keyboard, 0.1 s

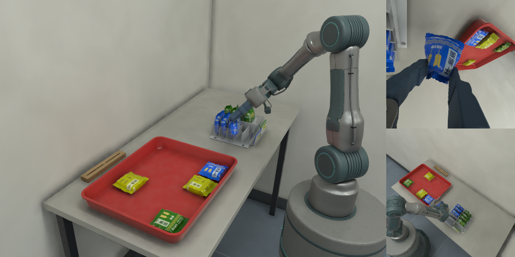R 177 599 1246, -75 63 -22, -14 -47 -87, 46. Base. Camera 770, 1 46 89, 100 -2 0

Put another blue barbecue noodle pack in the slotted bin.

> d20 r2 w12 i6 e3 j2 x1
